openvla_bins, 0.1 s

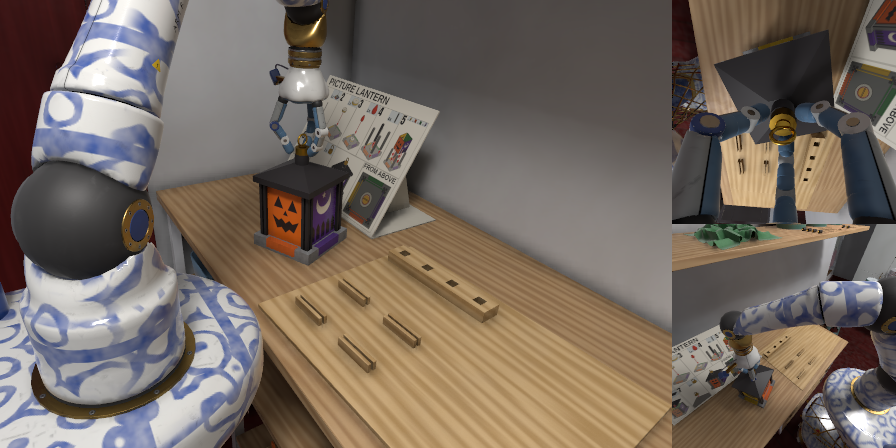R -63 -149 898, -5 89 46, 98 -5 21, 31, tips 0 -25 146, 20 10 146, -18 14 146. Base. Camera 496, 5 -89 -46

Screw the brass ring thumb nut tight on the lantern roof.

128 128 128 128 128 128 78 128 128 128 128 128 128 128 128 128 128 128 128
